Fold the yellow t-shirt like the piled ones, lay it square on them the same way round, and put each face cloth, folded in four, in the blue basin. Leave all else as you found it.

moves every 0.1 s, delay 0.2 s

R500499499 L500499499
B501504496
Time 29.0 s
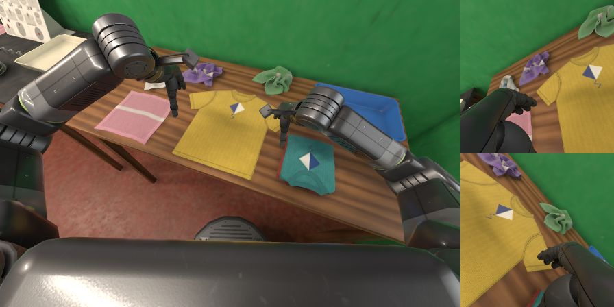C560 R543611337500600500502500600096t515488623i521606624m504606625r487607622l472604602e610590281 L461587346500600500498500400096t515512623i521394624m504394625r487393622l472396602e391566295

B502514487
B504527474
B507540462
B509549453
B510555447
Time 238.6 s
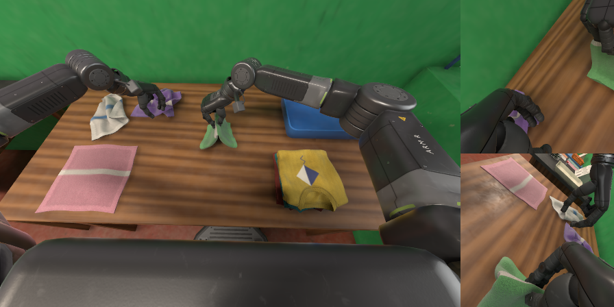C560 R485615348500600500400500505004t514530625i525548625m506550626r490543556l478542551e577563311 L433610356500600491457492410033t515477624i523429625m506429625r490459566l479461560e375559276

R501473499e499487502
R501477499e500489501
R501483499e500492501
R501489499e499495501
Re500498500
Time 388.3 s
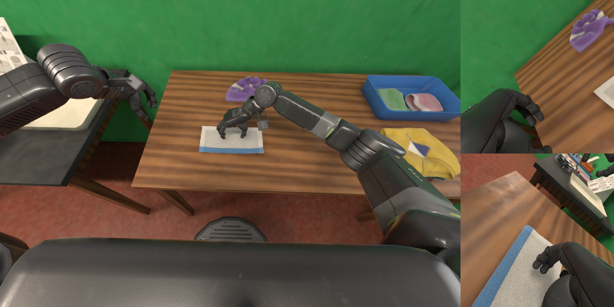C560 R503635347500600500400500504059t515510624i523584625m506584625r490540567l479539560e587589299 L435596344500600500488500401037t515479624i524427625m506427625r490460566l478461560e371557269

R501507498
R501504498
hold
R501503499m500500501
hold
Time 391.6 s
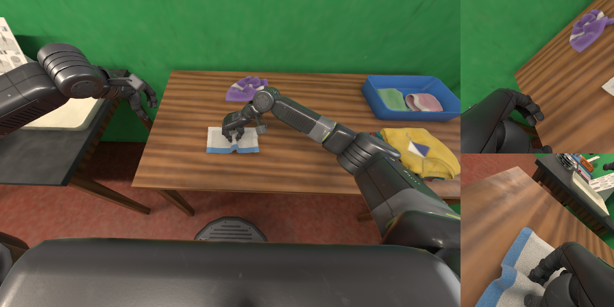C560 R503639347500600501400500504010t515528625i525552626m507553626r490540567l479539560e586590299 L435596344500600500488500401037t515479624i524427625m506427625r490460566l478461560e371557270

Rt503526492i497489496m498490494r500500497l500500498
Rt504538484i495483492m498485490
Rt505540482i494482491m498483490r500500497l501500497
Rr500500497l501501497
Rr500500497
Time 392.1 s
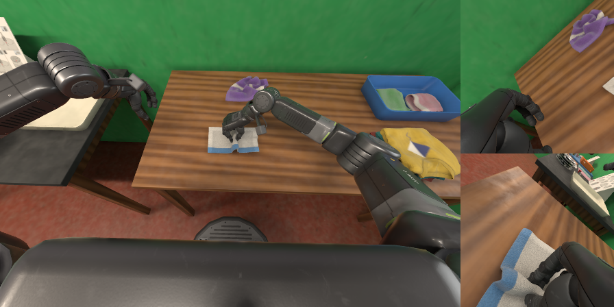C560 R503639347500600501400500504004t514530625i523549625m505550625r490540564l479539558e586590299 L435596344500600500488500401037t515479624i524427625m506427625r490460566l478461560e371557270

Rt505538483r500500497l500500498
Rr500500497l500500498
Rm498483490l500500498
Rt505538483r500501497l500501498
R502499498l500501498
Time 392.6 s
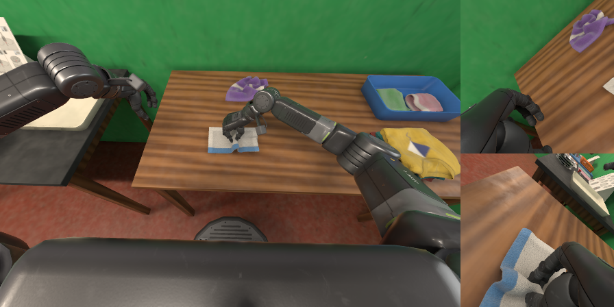C560 R503639347500600501400500504004t515531625i524549625m507551625r490540560l479540554e586590299 L435596344500600500488500401037t515479624i524427625m506427625r490460566l478461560e371557270

R502495498
R502488499r500501499l500501499
R502481499l500501499
R501475499r500501499e504487506
R501473499r499501499
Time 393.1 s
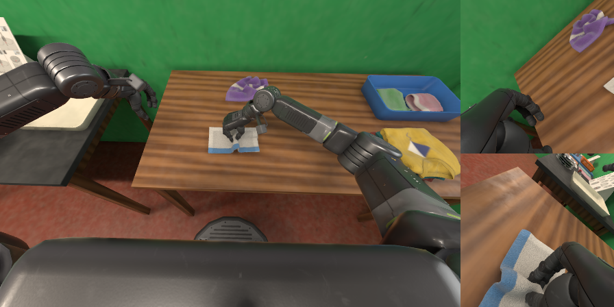C560 R503636347500600500400500504003t514531625i524549625m506550625r490541557l478541552e587589299 L435596344500600500488500401037t515479624i524427625m506427625r490460566l478461560e371557269

R501473499
R500473499r499502499
R501473499
R501472500
R501473499
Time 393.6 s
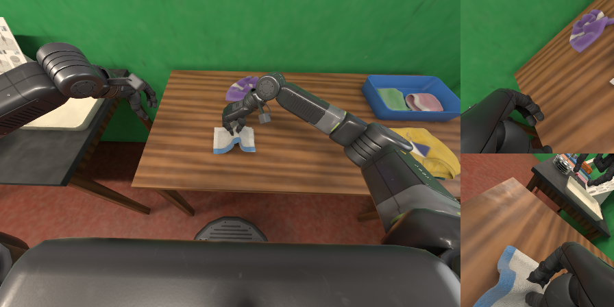C560 R503623347500600500400500504003t514531625i524549625m506550625r490543556l478542551e588583302 L435596344500600500488500401037t515479624i524427625m506427625r490460566l478461560e371557269

R500473499 L501499499
R501475499
R501477499
R501482499
R501487499
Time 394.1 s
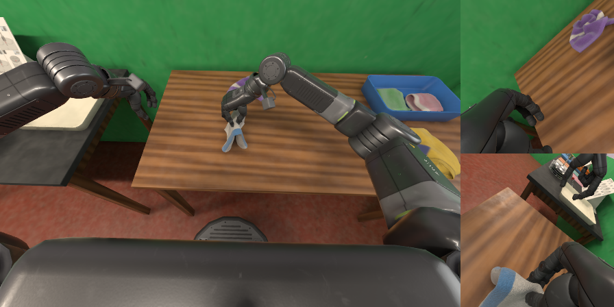C560 R503611347500600500400500504003t514531625i524549625m506550625r489543556l478542551e588577304 L435596344500600500488500401037t515479624i524427625m506427625r490460566l478461560e371557269

R501492499
hold
hold
hold
hold
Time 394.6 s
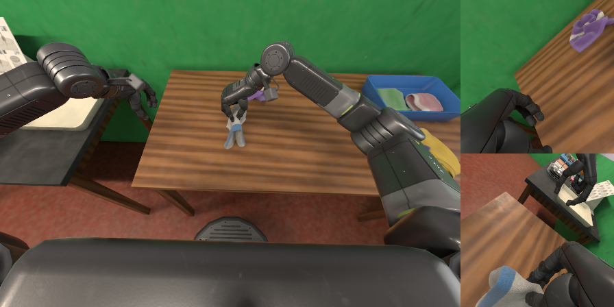C560 R503606347500600500400500504003t514531625i524549625m506550625r489543556l478542551e588576305 L435596344500600500488500401037t515479624i524427625m506427625r490460566l478461560e371557269

hold
hold
hold
hold
hold
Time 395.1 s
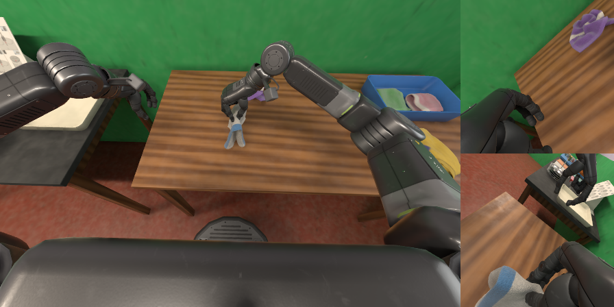C560 R503606347500600500400500504003t514531625i524549625m506550625r489543556l478542551e588576305 L435596344500600500488500401037t515479624i524427625m506427625r490460566l478461560e371557269

hold
hold
hold
hold
R503496500500503500500
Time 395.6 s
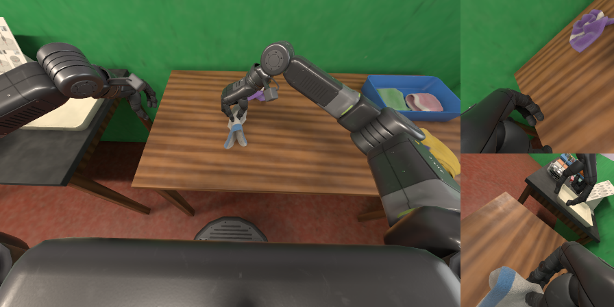C560 R503606347500600500400500504003t514531625i524549625m506550625r489543556l478542551e588576305 L435596344500600500488500401037t515479624i524427625m506427625r490460566l478461560e371557269

R506492501500506500500
R509487502500509500500
R512483503500512500500
R515481504500515500500
R516480504500516500500e516487496
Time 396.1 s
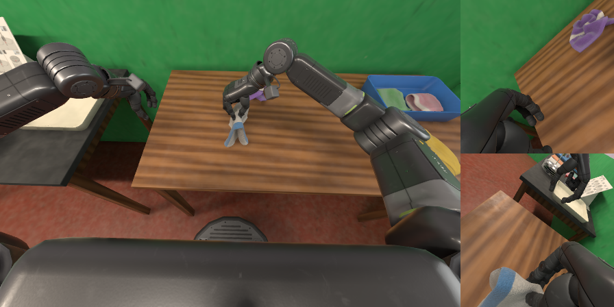C560 R505603347500600500401500513003t514531625i524549625m506551625r489543556l478542551e591574304 L435596344500600500488500401037t515479624i524427625m506427625r490460566l478461560e371557269

R517481505500516500500t506538483 Le499497499
R518482506500517500500
R519484506500517500500
R520486506500517500500
R519487506500516500500m498482489
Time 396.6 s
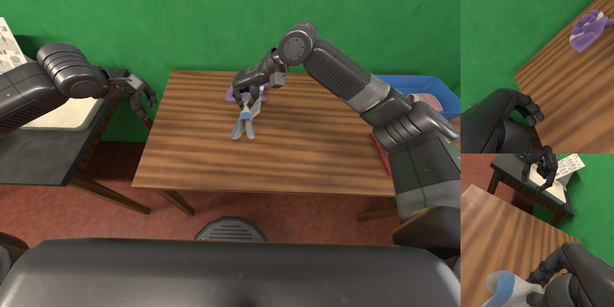C560 R513595351500600500408500540003t512532624i524548625m506551625r489543556l478542551e599569302 L435596344500600500488500401037t515479624i524427625m506427625r490460566l478461560e371556269

R520489506500517500500
R520490506500517500500
R521490507501517500500i493483491
R521490507501516500500
R522491507500517500500t508538483
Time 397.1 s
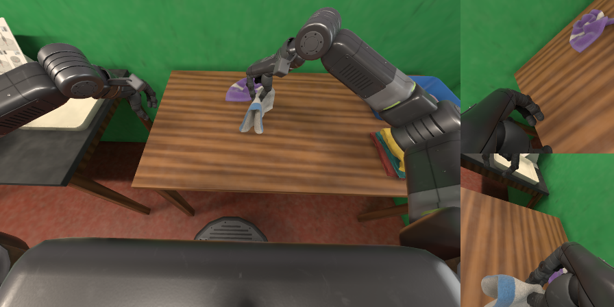C560 R523589354500600500424500564003t511532624i524548625m507551626r489543556l478542551e604566299 L435596344500600500488500401037t515479624i524427625m506427625r490460566l478461560e371556269

R522492507500517500500t508539482i493484492m497481489
R523492508500517500500
R523492508500516500500
R524492508500517499500t509538483
R524493508500517499500
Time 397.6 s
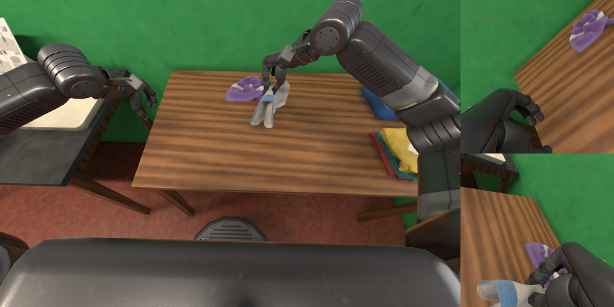C560 R533586359500600500445500583002t510533624i524547625m507552626r489543556l478542551e608563296 L435596344500600500488500401037t515479624i524427625m506427625r490460566l478461560e371556269

R524493509500517500500
R524494509500516500500m497479488
R525495509500516500500
R526496509500517500500
R526496510500517500500
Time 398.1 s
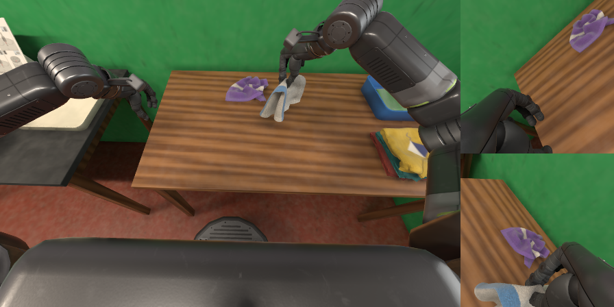C560 R545583363500600500471500596001t509533624i524547625m507552627r489543556l478542551e611561294 L435596344500600500488500401037t515479624i524427625m506427625r490460566l478461560e371556269

R524496509500516500500t511538483e504494498
R522497508500514499500
R518498506500511499500
R513498504501508500500m496478487
R508499502
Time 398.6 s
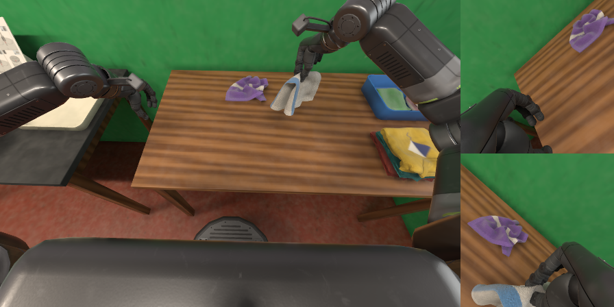C560 R557581368500600500497500600000t508534624i523546624m508553627r489543556l478542551e612559293 L435596344500600500488500401037t515479624i524427625m506427625r490460566l478461560e371556269

hold
hold
hold
hold
hold
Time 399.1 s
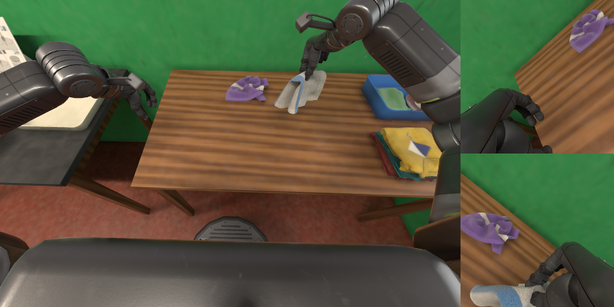C560 R559581369500600500502500600000t507534624i523546624m507553627r489543556l478542551e613559293 L435596344500600500488500401037t515479624i524427625m506427625r490460566l478461560e371556269

R499498498
hold
hold
R500499499
hold
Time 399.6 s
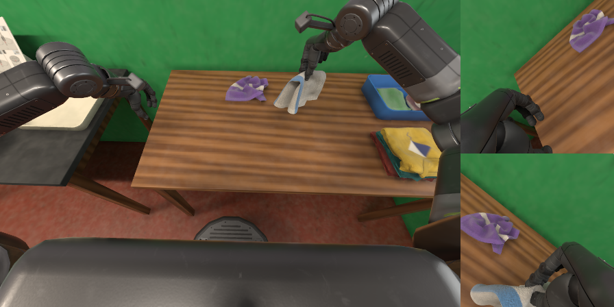C560 R559581369500600500502500600000t507534624i523546624m507553627r489543556l478542551e613559293 L435596344500600500488500401037t515479624i524427625m506427625r490460566l478461560e371556269

hold
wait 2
B500497500
B502491500
B504483500
B506474500
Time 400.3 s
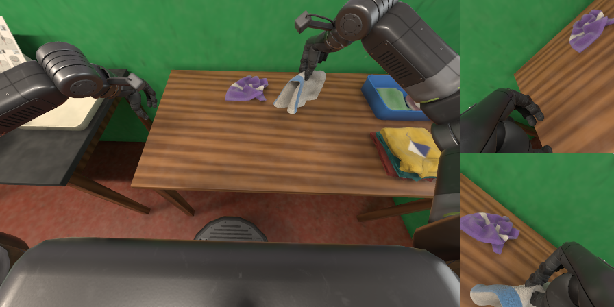C560 R559581369500600501502499600000t507534624i523546624m507553627r489543556l478542551e614559293 L435596344500600500488500401037t515479624i524427625m506427625r490460566l478461560e372556269

B508466500
B510459500
B511453500
B513447500
B514442500
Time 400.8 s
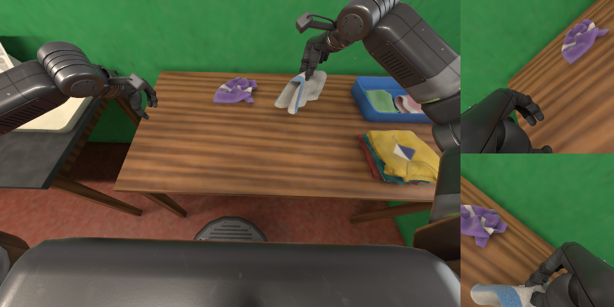C560 R559581369500600500502500600000t507534624i523546624m507553627r489543556l478542551e611559292 L435596344500600500488500401037t515479624i524427625m506427625r490460566l478461560e369556269

B514439500
B515436500
B516433500
B516433500
B516432500
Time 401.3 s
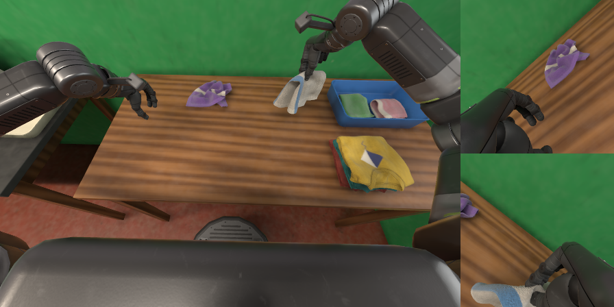C560 R559581369500600500502500600000t507534624i523546624m507553627r489543556l478542551e613559293 L435596344500600500488500401037t515479624i524427625m506427625r490460566l478461560e371556269

B515434500
B515435500
B515439500
B514444500
B512448500
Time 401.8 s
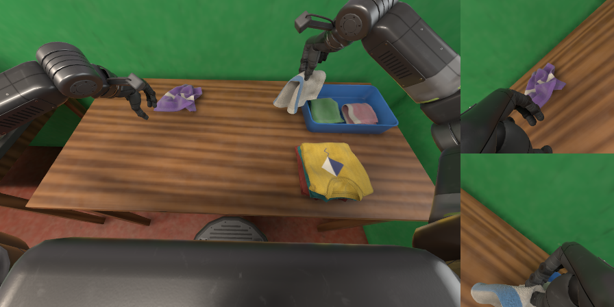C560 R559581369500600500502500600000t507534624i523546624m507553627r489543556l478542551e612559293 L435596344500600500488500401037t515479624i524427625m506427625r490460566l478461560e370556269

B511454500
B509462500
B507468500
B505476500
B504484500
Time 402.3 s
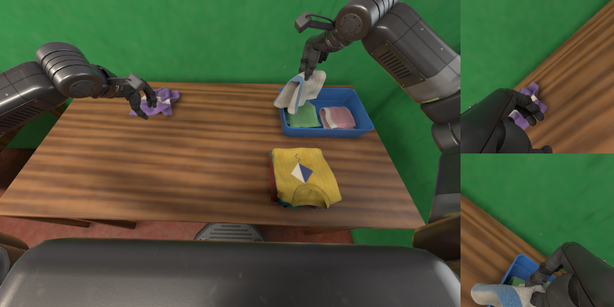C560 R558581369500600500502500600000t507534624i523546624m507553627r489543556l478542551e612559292 L434596344500600500488500401037t515479624i524427625m506427625r490460566l478461560e370556269

B502493500
hold
hold
hold
hold
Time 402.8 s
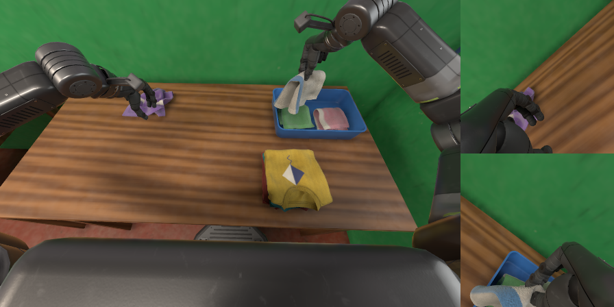C560 R559581369500600500502500600000t507534624i523546624m507553627r489543556l478542551e613559293 L435596344500600500488500401037t515479624i524427625m506427625r490460566l478461560e371556269

hold
hold
hold
hold
hold
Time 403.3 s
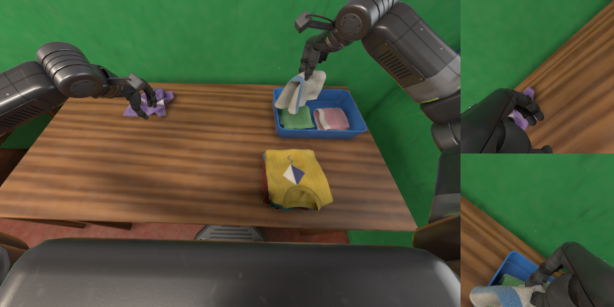C560 R559581369500600500502500600000t507534624i523546624m507553627r489543556l478542551e612559293 L435596344500600500488500401037t515479624i524427625m506427625r490460566l478461560e371556269

hold
hold
hold
hold
hold
